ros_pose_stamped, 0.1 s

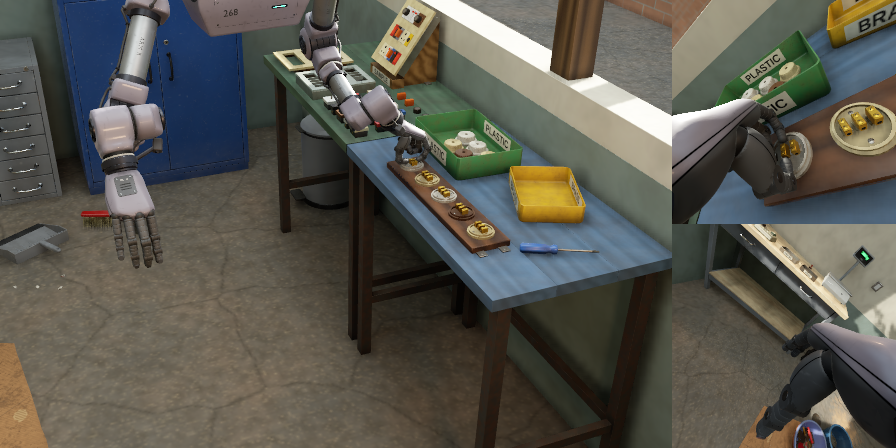R 592 -425 998, 0 0 -100, 100 0 0, 96, tips 15 -12 123, 26 105 124, 5 106 125, -16 106 122, -40 102 103. L 139 408 787, 0 0 -100, 14 -99 0, 12, tips 16 -28 108, 23 -66 110, 5 -43 74, -11 -40 66, -27 -38 60. Base. Camera 1955 -669 1820, -78 36 -50, 42 91 0
right_pose: {position: {x: 0.5920, y: -0.4247, z: 0.9980}, orientation: {x: 0.707, y: 0.707, z: 0.000, w: 0.000}}
right_gripper: {position: 0.0960}
right_thumb: {thumb_x: 0.0150, thumb_y: -0.0121, thumb_z: 0.1231}
right_index: {index_x: 0.0259, index_y: 0.1054, index_z: 0.1244}
right_middle: {middle_x: 0.0050, middle_y: 0.1063, middle_z: 0.1253}
right_ring: {ring_x: -0.0161, ring_y: 0.1062, ring_z: 0.1217}
right_little: {little_x: -0.0397, little_y: 0.1020, little_z: 0.1032}
left_pose: {position: {x: 0.1392, y: 0.4076, z: 0.7874}, orientation: {x: 0.997, y: 0.072, z: 0.000, w: 0.001}}
left_gripper: {position: 0.0118}
left_thumb: {thumb_x: 0.0156, thumb_y: -0.0277, thumb_z: 0.1082}
left_index: {index_x: 0.0226, index_y: -0.0655, index_z: 0.1098}
left_middle: {middle_x: 0.0050, middle_y: -0.0433, middle_z: 0.0743}
left_ring: {ring_x: -0.0113, ring_y: -0.0401, ring_z: 0.0656}
left_little: {little_x: -0.0271, little_y: -0.0380, little_z: 0.0596}
base: {forward: 0.0000, left: 0.0000, turn_left: 0.000}

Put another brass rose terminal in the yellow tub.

right_pose: {position: {x: 0.5919, y: -0.4247, z: 0.9980}, orientation: {x: 0.707, y: 0.707, z: 0.000, w: 0.000}}
left_pose: {position: {x: 0.1391, y: 0.4076, z: 0.7843}, orientation: {x: 0.997, y: 0.072, z: -0.001, w: 0.001}}
left_gripper: {position: 0.0088}
left_thumb: {thumb_x: 0.0155, thumb_y: -0.0302, thumb_z: 0.1082}
left_index: {index_x: 0.0226, index_y: -0.0620, index_z: 0.1098}
left_middle: {middle_x: 0.0050, middle_y: -0.0430, middle_z: 0.0742}
left_ring: {ring_x: -0.0114, ring_y: -0.0400, ring_z: 0.0657}
left_little: {little_x: -0.0274, little_y: -0.0381, little_z: 0.0591}
base: {forward: 0.0000, left: 0.0001, turn_left: 0.000}
